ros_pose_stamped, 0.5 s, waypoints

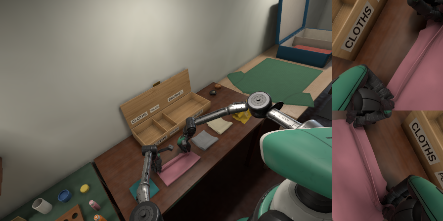R 570 -59 824, -33 -18 -92, 81 44 -38, 0, tips 13 47 122, 22 54 125, 4 55 125, -12 49 122, -28 52 109. L 593 143 820, -35 18 -92, -81 43 40, 0, tips 12 -41 125, 17 -50 125, 4 -49 126, -12 -47 122, -27 -49 110. Base. Camera 97 329 1692, 65 -40 -65, -62 -77 -15
right_pose: {position: {x: 0.5697, y: -0.0588, z: 0.8242}, orientation: {x: -0.502, y: -0.843, z: 0.167, w: 0.098}}
right_gripper: {position: 0.0000}
right_thumb: {thumb_x: 0.0135, thumb_y: 0.0468, thumb_z: 0.1215}
right_index: {index_x: 0.0219, index_y: 0.0540, index_z: 0.1255}
right_middle: {middle_x: 0.0044, middle_y: 0.0549, middle_z: 0.1247}
right_ring: {ring_x: -0.0122, ring_y: 0.0494, ring_z: 0.1218}
right_little: {little_x: -0.0278, little_y: 0.0519, little_z: 0.1095}
left_pose: {position: {x: 0.5935, y: 0.1429, z: 0.8200}, orientation: {x: 0.507, y: -0.838, z: -0.172, w: 0.106}}
left_gripper: {position: 0.0000}
left_thumb: {thumb_x: 0.0124, thumb_y: -0.0408, thumb_z: 0.1247}
left_index: {index_x: 0.0175, index_y: -0.0503, index_z: 0.1254}
left_middle: {middle_x: 0.0044, middle_y: -0.0490, middle_z: 0.1259}
left_ring: {ring_x: -0.0124, ring_y: -0.0473, ring_z: 0.1218}
left_little: {little_x: -0.0271, little_y: -0.0490, little_z: 0.1096}
base: {forward: 0.0000, left: 0.0000, turn_left: 0.000}

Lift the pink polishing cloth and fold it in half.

right_pose: {position: {x: 0.5714, y: -0.0577, z: 0.8263}, orientation: {x: -0.505, y: -0.847, z: 0.143, w: 0.083}}
right_thumb: {thumb_x: 0.0154, thumb_y: 0.0377, thumb_z: 0.1245}
right_index: {index_x: 0.0207, index_y: 0.0570, index_z: 0.1254}
right_middle: {middle_x: 0.0043, middle_y: 0.0569, middle_z: 0.1257}
right_ring: {ring_x: -0.0122, ring_y: 0.0566, ring_z: 0.1218}
right_little: {little_x: -0.0278, little_y: 0.0580, little_z: 0.1095}
left_pose: {position: {x: 0.5957, y: 0.1407, z: 0.8229}, orientation: {x: 0.509, y: -0.843, z: -0.146, w: 0.094}}
left_thumb: {thumb_x: 0.0155, thumb_y: -0.0428, thumb_z: 0.1237}
left_index: {index_x: 0.0199, index_y: -0.0515, index_z: 0.1255}
left_middle: {middle_x: 0.0043, middle_y: -0.0520, middle_z: 0.1250}
left_ring: {ring_x: -0.0124, ring_y: -0.0533, ring_z: 0.1218}
left_little: {little_x: -0.0291, little_y: -0.0561, little_z: 0.1106}
base: {forward: 0.0000, left: 0.0001, turn_left: 0.000}
